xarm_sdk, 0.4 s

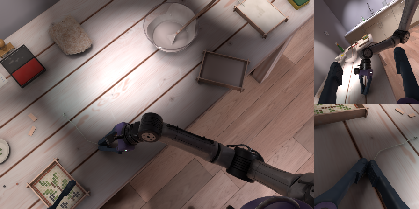R 605 23 777, 45 64 -63, 82 -58 0, 0. L 446 158 1024, -1 -100 -7, -96 3 -30, 100. Camera 254 77 1929, 27 -23 -93, -67 -74 -2
right.set_servo_cartesian([604.9, 22.9, 776.5, -179.8, -51.2, 54.6])
right.set_gripper_position(0)
left.set_servo_cartesian([445.6, 157.7, 1023.6, -103.3, -72.3, -167.8])
left.set_gripper_position(850)

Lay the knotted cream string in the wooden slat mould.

right.set_servo_cartesian([620.7, 24.7, 798.3, -179.8, -51.0, 54.6])
right.set_gripper_position(11)
left.set_servo_cartesian([446.1, 157.7, 1023.5, -103.3, -72.4, -167.8])
